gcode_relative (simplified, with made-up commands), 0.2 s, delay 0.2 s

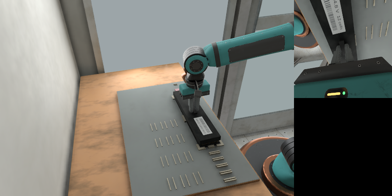R 480 -302 62, -3 3 -100, 94 -34 -4, 13. Camera 993 235 648, -39 -71 -58, -86 51 -6

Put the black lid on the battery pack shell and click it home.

G91 G1 X0.0 Y1.9 Z-1.6 A-0.3 B-0.1 C-0.1 S0.0
